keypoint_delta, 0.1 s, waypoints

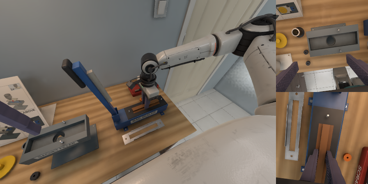R 42 436 307, 0 100 0, -40 0 91, 21. L -338 247 66, 0 100 0, 91 0 41, 128. Base. Head -24 47. Camera 519, 0 73 68, 100 0 0

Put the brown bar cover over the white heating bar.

R500500500504501492497501509 L501500501 B500500500 E499499
